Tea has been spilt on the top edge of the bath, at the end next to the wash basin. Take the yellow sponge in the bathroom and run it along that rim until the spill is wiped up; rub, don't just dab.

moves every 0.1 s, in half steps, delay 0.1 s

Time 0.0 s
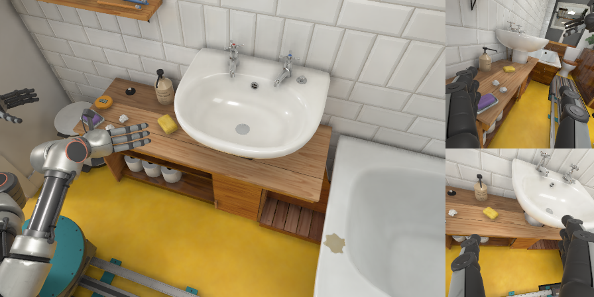C555 R425682389548552571588464468126t500425645i523574647m500574647r477574647e395663265 L305718451600507504505489401126t500576645i523426647m500426647r477426647e191768420

hold
Rr500503499
Rr500511495
Rr500517491
Rr500519489
Rr500516489
Rr500512491
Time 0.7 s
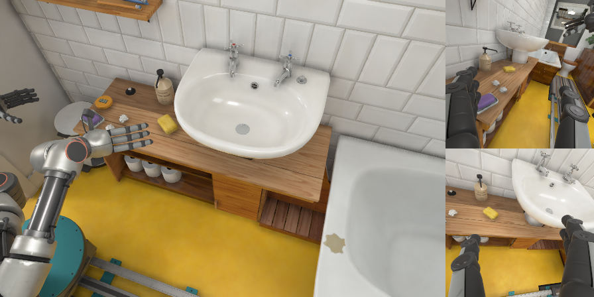C555 R425682389548552571588464468126t500425645i523574647m500574647r477592637e395663265 L305718451600507504505489401126t500576645i523426647m500426647r477426647e191768420

Rr500508493
Rr500505496
Rt500501500
R500512510502500506500
R499530527507500512500
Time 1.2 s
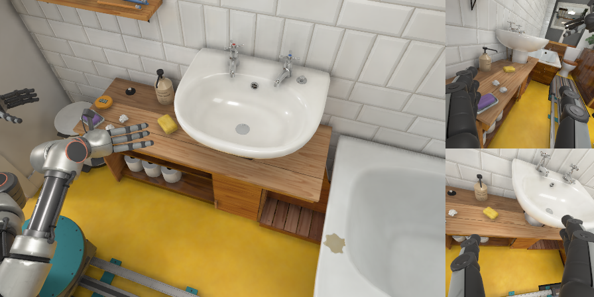C555 R425682389547552571588465467126t500425645i523574647m500574647r477603629e395663265 L305718451600507504505489401126t500576645i523426647m500426647r477426647e191768420

R499548547510500518500t500502501i500498501m500498501r500499501
R500564560513500526500t500505502i500495501m500495501r500497503
R499572565514500530500t500501500i500499500m500499500r500499500
R499574568514500530500t500506502i500496501m500496501r500498501
R499574568516500529500t500500499i500500499m500500499r500501499
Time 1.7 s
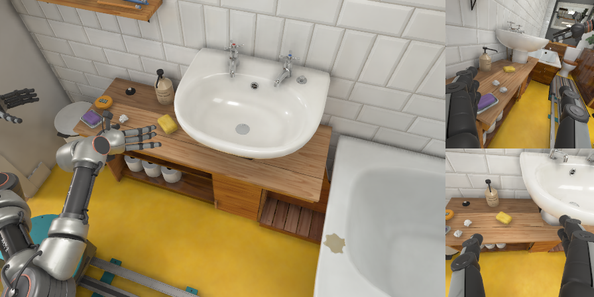C555 R424698404535553577593489465125t500428646i523571647m500571647r477601631e408665275 L305718451600507504505489401126t500576645i523426647m500426647r477426647e191768420

R499574568516500529500t500503501i500497501m500497501r500503498
R497574569513502526500t500510503i500492502m500492502r500501499
R497574572509506524500t500500499i500501500m500501500r500503497
R498570574504512517500t500506501i500496501m500496501r500499500
R495568576498518510500t500496497i500503498m500503498r500503498
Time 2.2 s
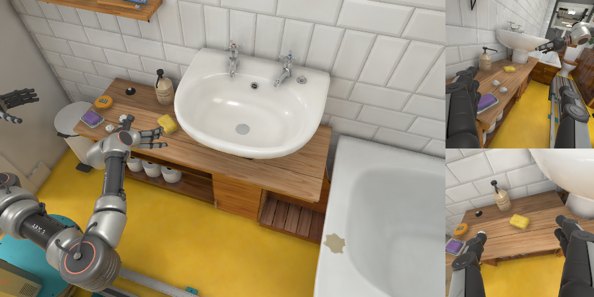C555 R424719424525551582591516463115t500434647i523567649m500567649r477601631e425676293 L305718451600507504505489401126t500576645i523426647m500426647r477426647e191768420

R495564579491524502500t500502500i500498500m500498500r500501500
R495560579486528496500t500511501i500492501m500492501r500496503
R495556576484530493500t500497499i500502499m500502499r500500499
R495552573482530491500t500494498r500503497
R494550572481530492500i500506498m500506498r500506495e502554648
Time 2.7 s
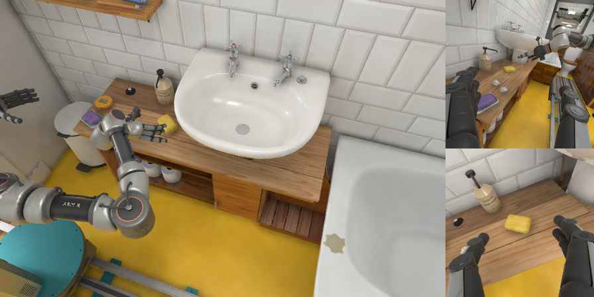C555 R423736445542559569580512441110t500436647i523564648m500564648r477597634e438693328 L305718451600507504505489401126t500576645i523426647m500426647r477426647e191768420

R494550572481530492500e488544647
R495544563482526491500e479540626
R496536549487522493500
R498524530491514495500
hold
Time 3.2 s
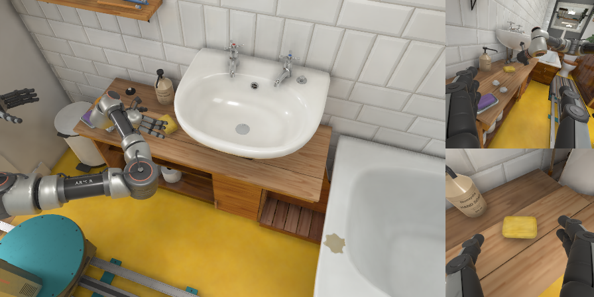C555 R421749461559564548565497424120t500431645i523568647m500568647r477603629e435705363 L305718451600507504505489401126t500576645i523426647m500426647r477426647e191768420

R501500502
hold
Rt500501500
R507510505498500501500i500499500m500499500
R519528513498500504500i500499500m500499500
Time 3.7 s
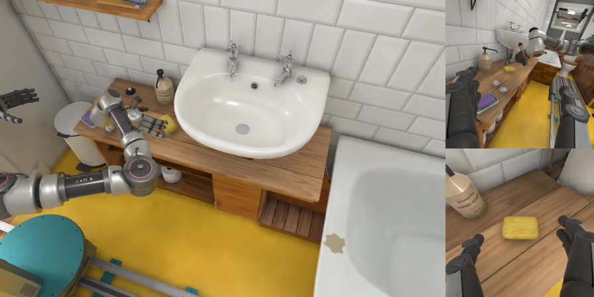C555 R422749462560564547564496423119t500431645i523568647m500568647r477603629e434706366 L305718451600507504505489401126t500576645i523426647m500426647r477426647e191768420

R525544521498500504500t500502500
R529552523498502504500t500506501i500496501m500496501r500498501
R526550520t500501500i500499500m500499500r500499500
R520544515t500503501i500497501m500497501r500499500
R514536511t500500499i500499499m500499499r500502499
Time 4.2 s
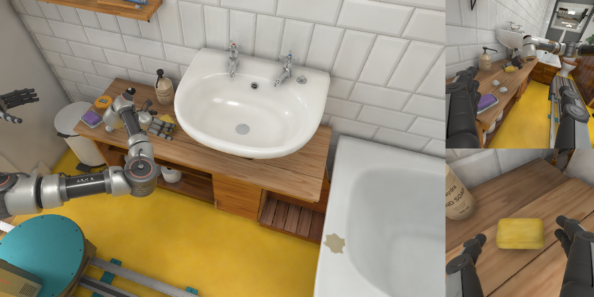C555 R429762468559567545563496423113t500434645i523565647m500565647r477601630e433710368 L305718451600507504505489401126t500576645i523426647m500426647r477426647e191768420

R512528508500498500500t500503499i500497499m500497499
R507518505i500497499m500497499
Rt500503500i500495500m500495500
R500502500t500503500
Rt500506500i500494500m500494500
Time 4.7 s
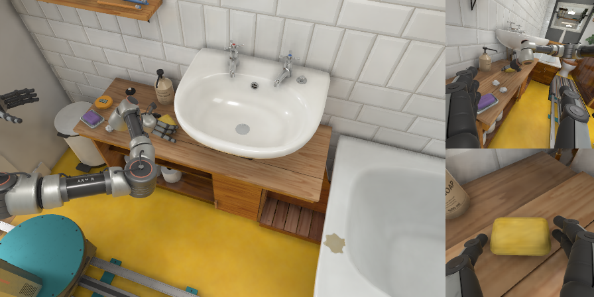C555 R431767469559567546564496423105t500437645i523560647m500560647r477603629e432712368 L305718451600507504505489401126t500576645i523426647m500426647r477426647e191768420

Rt500510500i500490500m500490500
Rt500510500i500488500m500488500
Rt500508500i500488500m500488500
Rt500507500i500488500m500488500
Rt500507500i500495500m500490500
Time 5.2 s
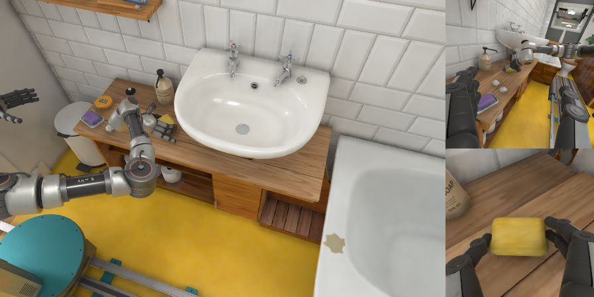C555 R431767469559567546564496423082t500447645i523545647m500547647r477603629e432712368 L305718451600507504505489401126t500576645i523426647m500426647r477426647e191768420

Rt500508500i500495500m500495500
Rt500510500i500496500m500495500
Rt500499500i500499500m500499500
Rt500503500i500496500m500494500r500499501
Rt500508499i500492499m500490499r500495504
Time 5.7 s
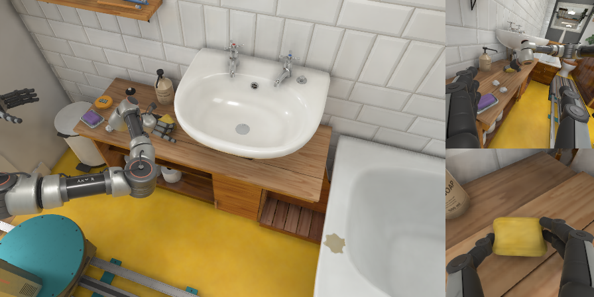C555 R431767469559567546564496423073t500452645i523540647m500542647r477603629e432712368 L305718451600507504505489401126t500576645i523426647m500426647r477426647e191768420

Rt500512499i500490499m500488499r500493506
Rt500512499i500491499m500489499r500494505
Rt500512499i500492499m500489499r500494505
Rt500509499r500494505
Rt500506500i500496500r500493505
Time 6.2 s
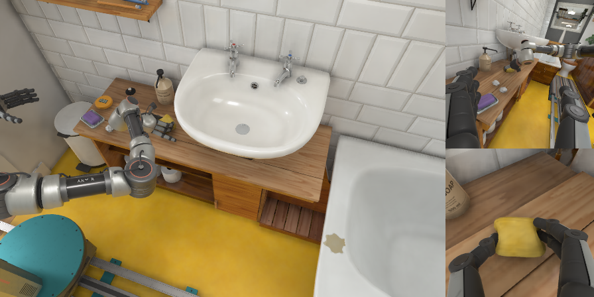C555 R431767469559567546564496423054t500461644i523529646m500533646r477595636e432712368 L305718451600507504505489401126t500576645i523426647m500426647r477426647e191768420

Rt500503500r500497502
R499494498t500502501i500499501m500495500r500501499
R492472494t500501500m500496500r500503498
R489452480499502498500m500497500r500503497
R496444454500508497500i500501500r500504497
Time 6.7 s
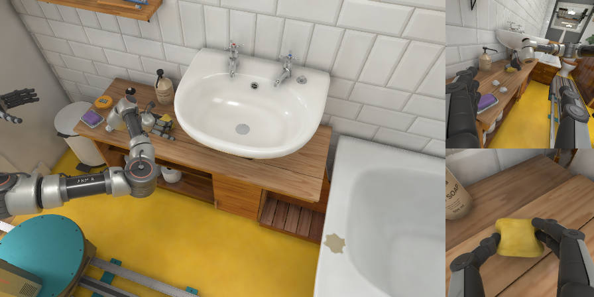C555 R430763468559567546564496423054t500461645i523527646m500533647r477593637e432711368 L305718451600507504505489401126t500576645i523426647m500426647r477426647e191768420

R508452431502512499500t500501500r500505496
R525474413500516500500r500507494
R538492404500518500500r500507494
R543500401500518500500
R543500401499520498500m500497500
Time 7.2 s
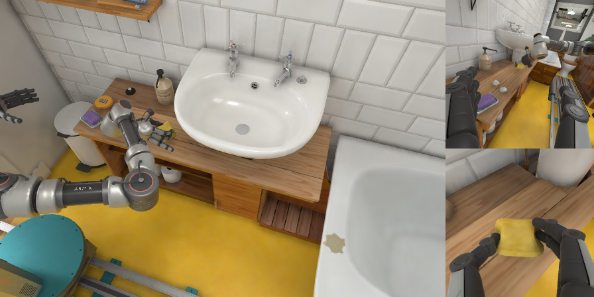C555 R435755446565566538553496416055t500460645i523528646m500533647r477595635e437705354 L305718451600507504505489401126t500576645i523426647m500426647r477426647e191768420

R541502402499520498500r500505495
R541502402500520500500
R541502402498520501500
R543500403498518501500
R543502403500518500500r500505495
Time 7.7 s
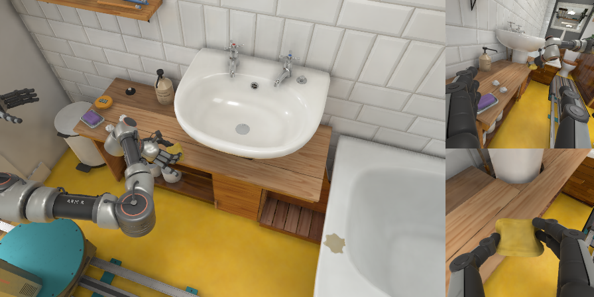C555 R447755419571566526537496407055t500460645i523528646m500533647r477596635e438697332 L305718451600507504505489401126t500576645i523426647m500426647r477426647e191768420

R544502402500520500500
R547502405499518498500
R552502409499516498500
R560502412500514500500e476462429
R567502414500512500500e472464437
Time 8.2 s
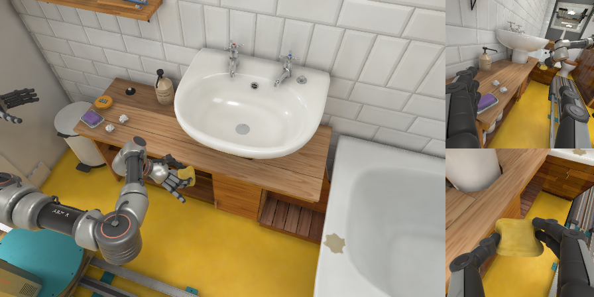C555 R460756392575565514522496402055t500460645i523528646m500533647r477596634e434685311 L305718451600507504505489401126t500576645i523426647m500426647r477426647e191768420

R570504418499510498500e473464445
R569504420499508498500
R569502420500508500500
R566502423500508500500
R555502437502508499500
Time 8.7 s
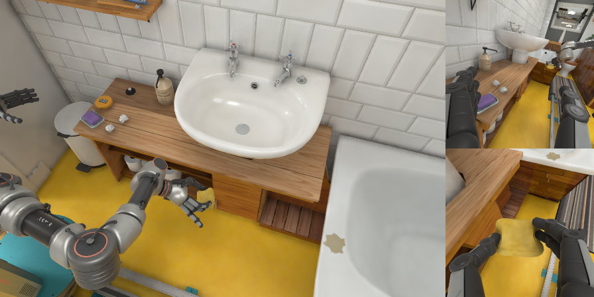C555 R480757369576565507513496401055t500460645i523528646m500532647r477596634e427675296 L305718451600507504505489401126t500576645i523426647m500426647r477426647e191768420

R540502454500506500500
R521502475
R506500492
hold
hold
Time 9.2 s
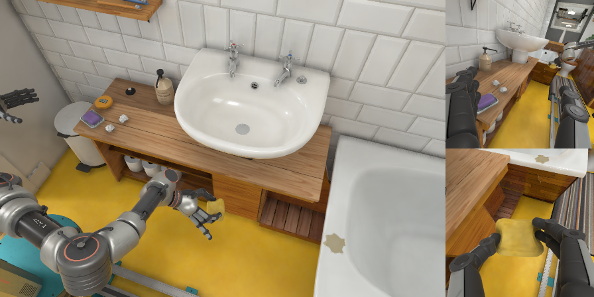C555 R487757361576565505510496401055t500460645i523528646m500532647r477596634e424672292 L305718451600507504505489401126t500576645i523426647m500426647r477426647e191768420

B500499500
B500494500
B500484500
B500472500
R504506499500500500500 B501461500
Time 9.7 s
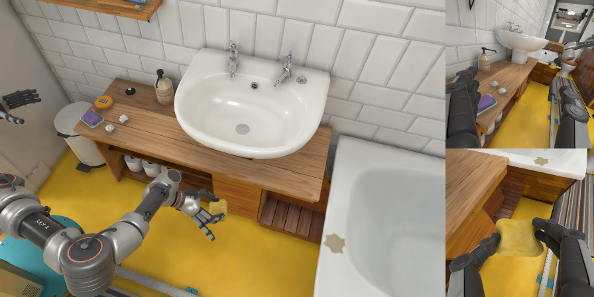C555 R491756359576565504509496401055t500460645i523528646m500532647r477596634e427672291 L309718449600507504505489401126t500576645i523426647m500426647r477426647e194768419

R502504499 B501452499
B500446499
B501441500
B502437500
B501434499
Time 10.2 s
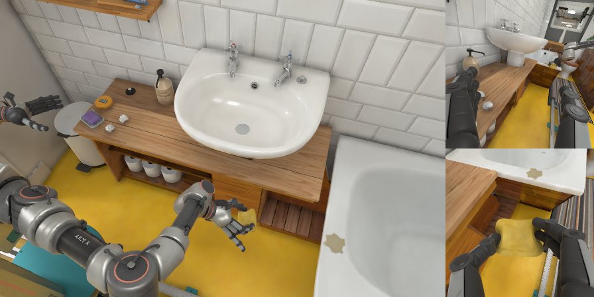C555 R518757350576564504509496401055t500460645i523528646m500532647r477596634e452672282 L337718440600507504505489401126t500576645i523426647m500426647r477426647e219768411

B500434499
B501437500
B501442500
B501447499
B501454499
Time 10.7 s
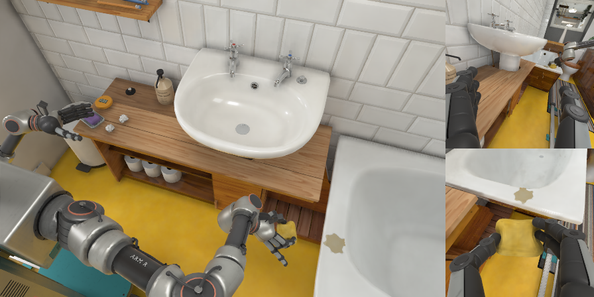C555 R554757337576565504509496401054t500460645i523528646m500532647r477596634e491672269 L373718428600507504504489401126t500576645i523426647m500426647r477426647e259768398

B500463500
R498498501 B501473500
B501484500
hold
hold
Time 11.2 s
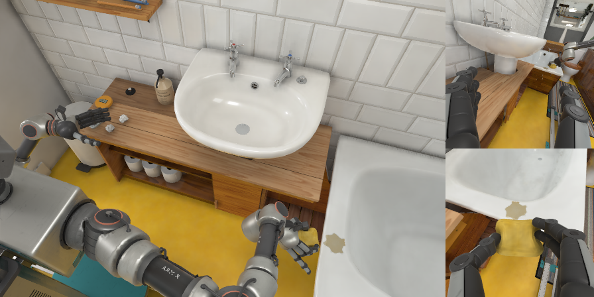C555 R567757333576565504509496401054t500460645i523528646m500532647r477596634e503672265 L385718424600507504504489401126t500576645i523426647m500426647r477426647e271768394

hold
hold
hold
hold
hold
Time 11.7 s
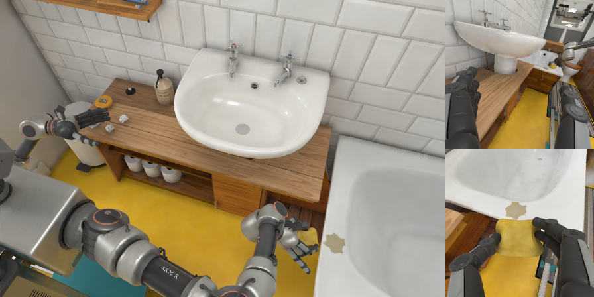C555 R566757333576565504509496401054t500460645i523528646m500532647r477596634e503672265 L385718424600507504504489401126t500576645i523426647m500426647r477426647e270768394

hold
R503502497
R520508489
R539516481500500503500
R555526473
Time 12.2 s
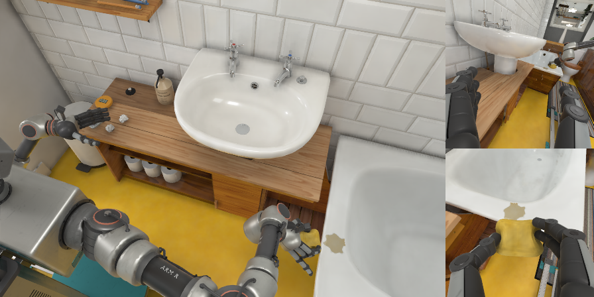C555 R570759331576565504509496401054t500460645i523528646m500532647r477596634e503672265 L385718424600507504504489401126t500576645i523426647m500426647r477426647e271768394

R567532465501500504500
R572534464
R567536468500498503500
R552544481
R533550493501500502500
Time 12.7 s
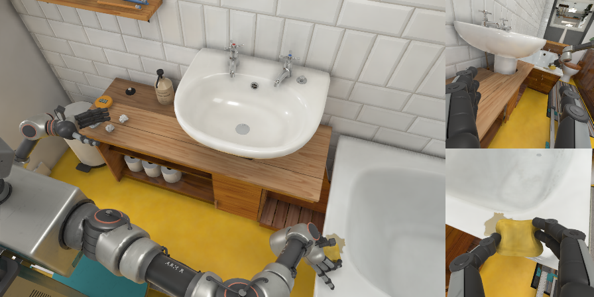C555 R587768323574567504510496401054t500460645i523528646m500532647r477596634e505674268 L385718424600507504504489401126t500576645i523426647m500426647r477426647e271768394

R518546500
R509534505
R501520517
R497508531
R502504550
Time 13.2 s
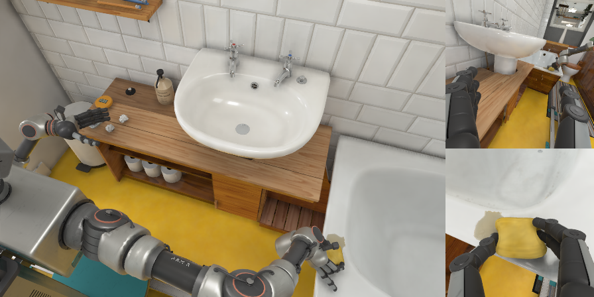C555 R591776325574568505510497401055t500460645i523529646m500533647r477596634e509680274 L385718424600507504504489401126t500576645i523426647m500426647r477426647e271768394

R511502566
R519502580
R524502586
R528502581
R530502571
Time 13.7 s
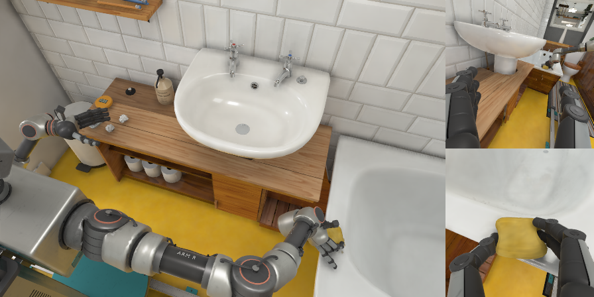C555 R595776344573568504509496401055t500460645i523529646m500533647r477596634e513688284 L385718424600507504504489401126t500576645i523426647m500426647r477426647e271768394

R529502551
R524502529
R517500502
R509500477
R499502452
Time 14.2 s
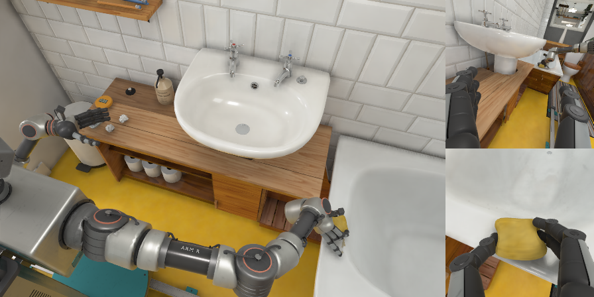C555 R601777352574568505510496401055t500460645i523529646m500533647r477596634e516694292 L385718424600507504504489401126t500576645i523426647m500426647r477426647e271768394

R489502434
R481500423
R474500418
R472502422e482468450
R471502433e483470460
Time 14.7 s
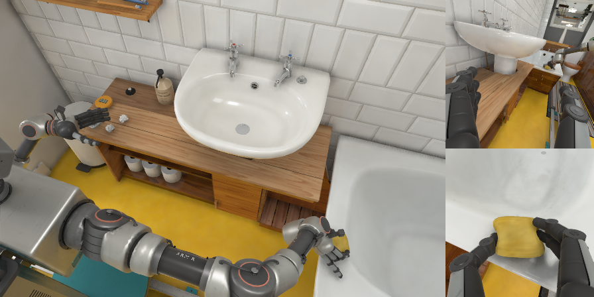C555 R597777332574567505510497401055t500460645i523529646m500532647r477596634e513685281 L385718424600507503504489401126t500576645i523426647m500426647r477426647e271768394

R473502455e486478470
R478502474
R496502498
R516502516
R527502540
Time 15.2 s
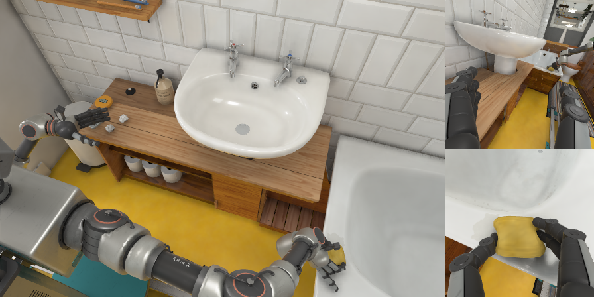C555 R592777325574567505510497401055t500460645i523529646m500532647r477596634e509681274 L385718424600507504504489401126t500576645i523426647m500426647r477426647e271768394

R531500560
R531500575
R529500582
R522502580
R514502571
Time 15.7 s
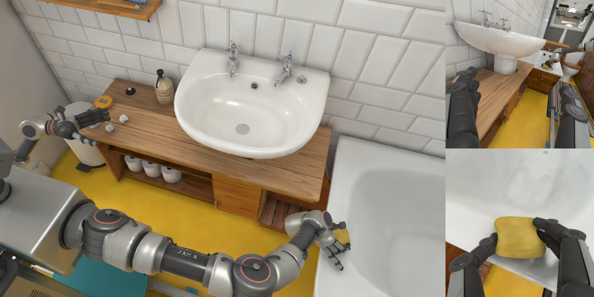C555 R600777343573568505509496401055t500460645i523529646m500532647r477596634e514689285 L385718424600507504504489401126t500576645i523426647m500426647r477426647e271768394

R505500553
R496500537
R486500511
R479500484
R473500458
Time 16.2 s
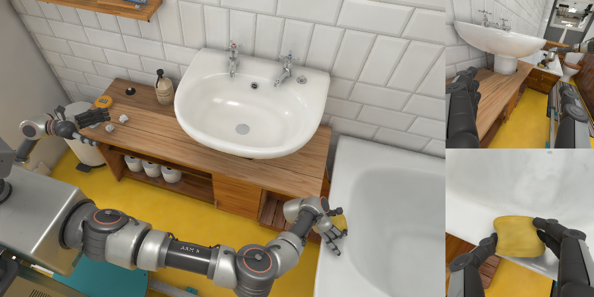C555 R599777352574568505510497401055t500460645i523529646m500532647r477596634e516694292 L385718424600507504504489401126t500576645i523426647m500426647r477426647e271768394

R470502442
R470502426
R474500418
R478500420
R486500429
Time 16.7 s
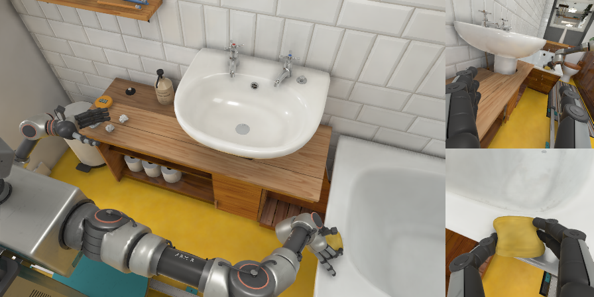C555 R592777334574567505510497401055t500460645i523529646m500532647r477596634e512685280 L385718424600507503504489401126t500576645i523426647m500426647r477426647e271768394

R497502446
R504498463e492490484
R499480483e489488480
R490456498e487478477
R476440509e483472473
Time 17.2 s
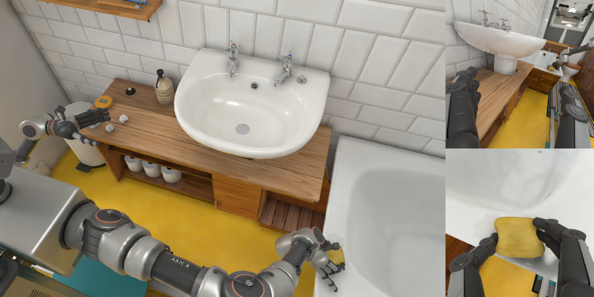C555 R590774323574568505510497401055t500460645i523529646m500532647r477596634e509679273 L385718424600507504504489401126t500576645i523426647m500426647r477426647e271769394

R461436519499500498500e480474470
R445452527500500497500
R430470534500500497500
R425478538500500497500
R427480537499500496500
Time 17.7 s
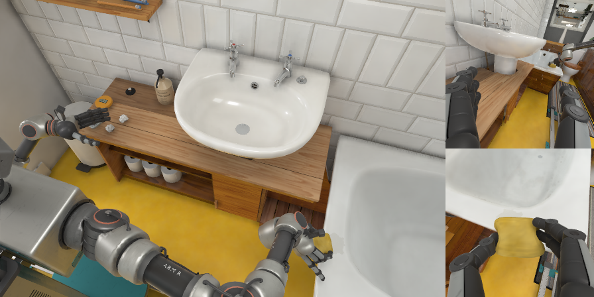C555 R576761330575566505510496401055t500460645i523529646m500532647r477596634e504673266 L385718424600507504504489401126t500576645i523426647m500426647r477426647e271768393

R437484531500500497500
R452486524500500497500
R475492513
hold
R498502501
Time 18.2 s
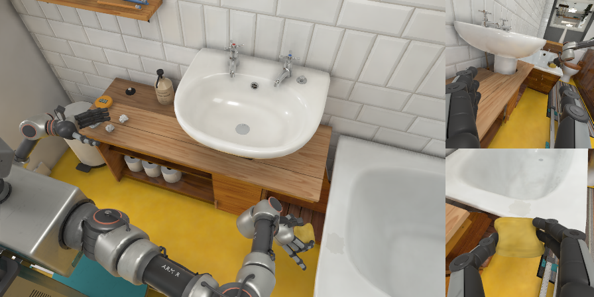C555 R563757336577564505509496401055t500460645i523529646m500532647r477596634e504672266 L385718424600507504504489401126t500576645i523426647m500426647r477426647e271768393

hold
R500500500
B500502500
B500509500
B499520500
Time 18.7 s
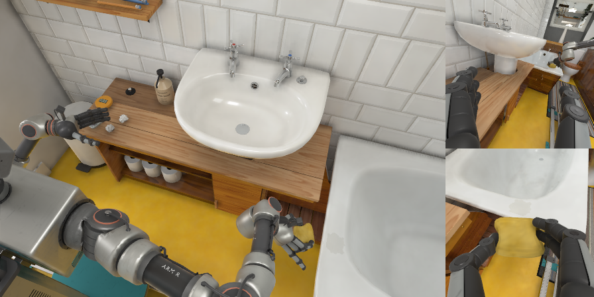C555 R562757336576564505509496401055t500460645i523529646m500532647r477596634e504672266 L384718424600507504504489401126t500576645i523426647m500426647r477426647e270768394

B499531500
B500541500
B499550500
B499557499
B499562499
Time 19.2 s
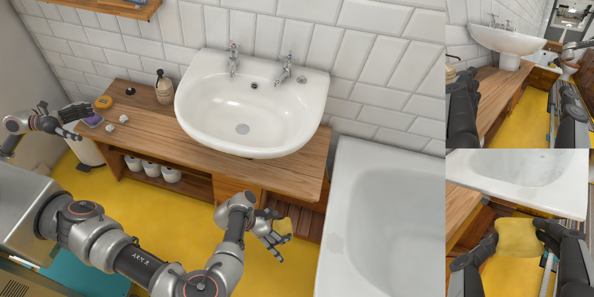C555 R539757344577564505509496401055t500460645i523529646m500532647r477596634e480672274 L361718432600507503504489401126t500576645i523426647m500426647r477426647e247768402

B498564500
B499565500
B499563500
B499559500
B499553500
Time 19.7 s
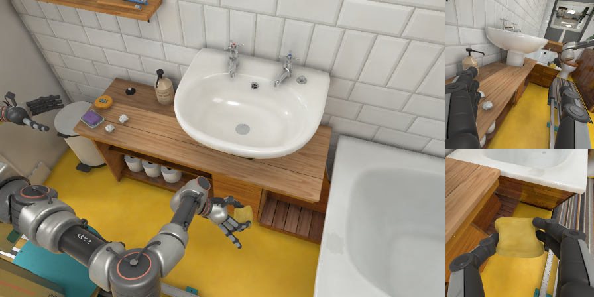C555 R509757354577564505509496401055t500460645i523529646m500532647r477596634e453672283 L331718442600507503504489401126t500576645i523426647m500426647r477426647e220768411

B499545499
B499536499
B499526500
B500515500
hold
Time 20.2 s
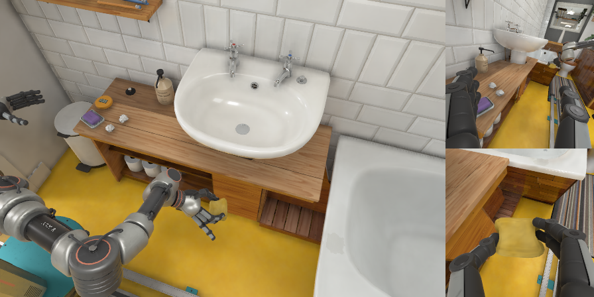C555 R489756361577564504509496401055t500460645i523529646m500532647r477596634e431672290 L311718449600507503504489401126t500576645i523426647m500426647r477426647e198768418

hold
hold
hold
hold
hold
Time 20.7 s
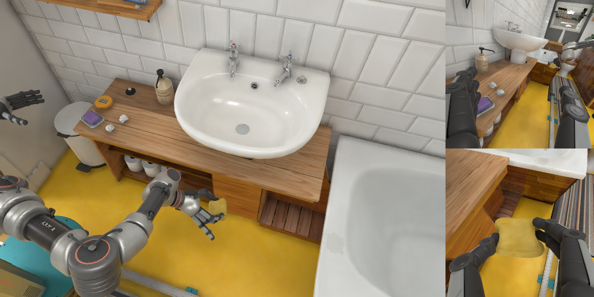C555 R489757361577564504509496401055t500460645i523529646m500532647r477596634e430672291 L311718449600507503504489401126t500576645i523426647m500426647r477426647e197768419

hold
R484500518500498500500
R465500539
R449500555500496500500
R441500567
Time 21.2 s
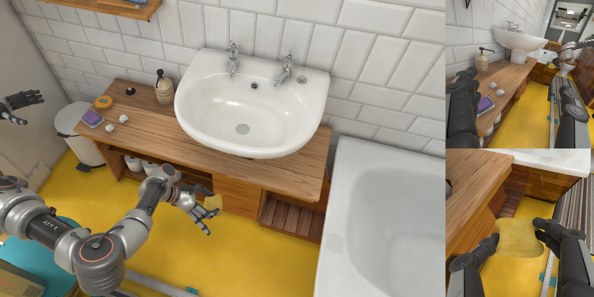C555 R484757366577564505511496401055t500460645i523529646m500532647r477596634e431674293 L311718449600507503504489401126t500576645i523426647m500426647r477426647e197768419

R435498572500496503500
R435498575500494503500
R435500575500494500500
R432502575500494500500
R436500576500494500500
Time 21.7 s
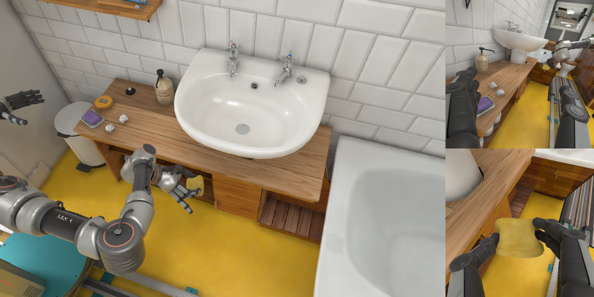C555 R466757387575565509516496401055t500460645i523529646m500532647r477596634e438683305 L311718449600507503504489401126t500576645i523426647m500426647r477426647e197768419

R440498578500492500500
R447498583500486503500
R453498588501484502500
R457498590500482500500
R462498592500480500500e505530571
